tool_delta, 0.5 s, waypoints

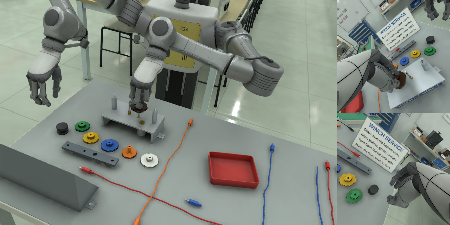R -314 536 716, 0 100 0, -36 0 -93, 30, tips 15 28 134, 25 73 135, 7 74 135, -11 44 71. L -37 534 735, 0 100 0, 36 0 93, 10, tips 16 -36 135, 26 -63 136, 7 -61 136, -11 -45 65. Camera 648, 7 61 79, 99 -11 0

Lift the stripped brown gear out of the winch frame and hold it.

R500500500500500500501t500500501i500501500m500500500r500500500 L501500481500500500490t501494498i499503498m500502499r500500500
